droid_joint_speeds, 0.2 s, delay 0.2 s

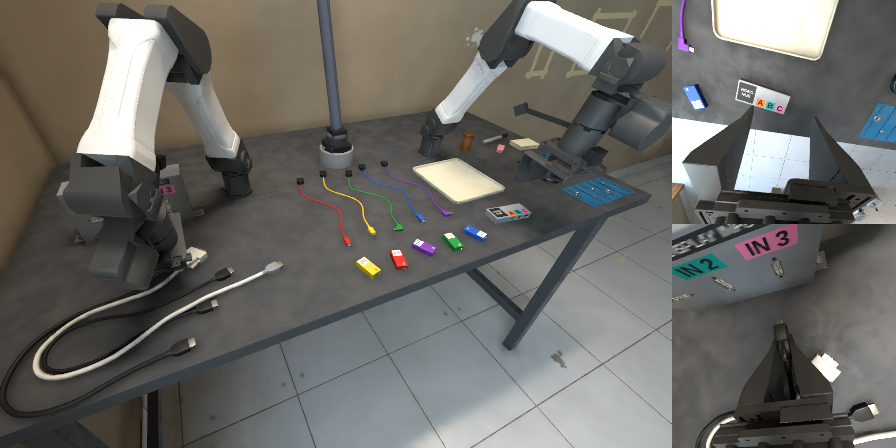R joints -29 26 104 77 107 -23, 224 -464 42, -52 -5 -85, 1 100 -7, 14. L joints 1 32 70 85 90 1, 396 295 101, -13 0 -99, 0 100 0, 75. Camera 772 -369 437, -70 34 -62, 42 91 3

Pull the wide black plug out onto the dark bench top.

[-0.06, 0.13, -0.01, 0.32, 0.04, 0.01, 0.86, 0.00, 0.00, 0.00, 0.00, 0.00, 0.00, 0.00]
